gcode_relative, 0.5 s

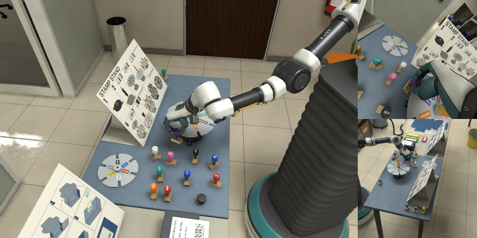R 667 -174 128, 0 0 -100, 83 -55 0, 15, tips 15 33 123, 23 62 125, 7 63 125, -10 43 56, -22 42 51. Base. Camera 855 491 888, -20 -68 -71, -95 30 -1

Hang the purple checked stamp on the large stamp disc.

G91 G1 X-12.9 Y-8.6 Z-1.1 A-1.1 B-1.2 C0.0 S0.2
